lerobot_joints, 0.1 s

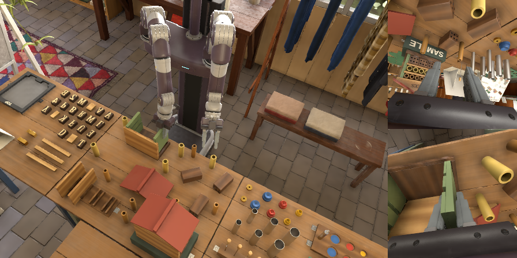R joints -41 58 13 76 -17 25 56, 460 126 130, 19 1 -98, -1 100 1, 18. L joints 26 20 41 111 0 -37 0, 457 379 226, 63 30 -71, -43 90 0, 44. Torso joints 832. Base. Camera 1193 628 1352, -55 -25 -80, -49 87 6
{"right_j1.pos": -41.2, "right_j2.pos": 58.0, "right_j3.pos": 13.0, "right_j4.pos": 76.3, "right_j5.pos": -16.7, "right_j6.pos": 24.6, "right_j7.pos": 55.6, "right_grip.pos": 19, "left_j1.pos": 25.6, "left_j2.pos": 20.1, "left_j3.pos": 41.2, "left_j4.pos": 111.1, "left_j5.pos": -0.1, "left_j6.pos": -37.0, "left_j7.pos": 0.1, "left_grip.pos": 47, "t1.pos": 832.2, "forward.pos": 0.0, "left.pos": 0.0, "turn_left.pos": 0.0}

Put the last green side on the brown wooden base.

{"right_j1.pos": -40.4, "right_j2.pos": 57.5, "right_j3.pos": 13.5, "right_j4.pos": 77.3, "right_j5.pos": -16.3, "right_j6.pos": 22.2, "right_j7.pos": 53.5, "right_grip.pos": 10, "left_j1.pos": 25.5, "left_j2.pos": 20.1, "left_j3.pos": 41.2, "left_j4.pos": 111.0, "left_j5.pos": -0.1, "left_j6.pos": -37.0, "left_j7.pos": 0.1, "left_grip.pos": 47, "t1.pos": 832.2, "forward.pos": 0.1, "left.pos": 0.0, "turn_left.pos": 0.0}
